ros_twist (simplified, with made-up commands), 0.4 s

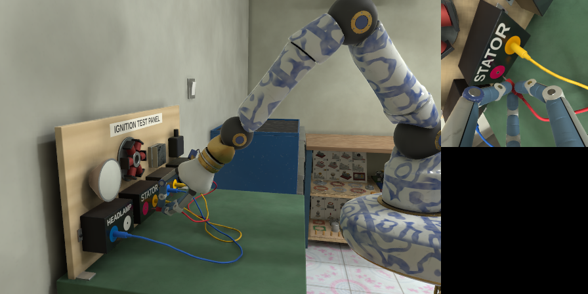R 645 149 82, 68 3 -74, -74 -2 -68, 8, tips 0 -13 146, 11 3 144, -10 2 144. Base. Camera 339 888 378, 22 -96 -18, -97 -23 0

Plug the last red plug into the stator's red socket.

twist: {linear: {x: 0.007, y: 0.005, z: 0.003}, angular: {x: -0.01, y: 0.02, z: 0.02}}
gripper: {position: 0.000}
thumb: {thumb_x: 0.000, thumb_y: 0.000, thumb_z: 0.000}
index: {index_x: 0.000, index_y: 0.000, index_z: 0.000}
middle: {middle_x: 0.000, middle_y: 0.000, middle_z: 0.000}
cmd_vel: {linear: {x: 0.000, y: 0.000}, angular: {z: 0.000}}
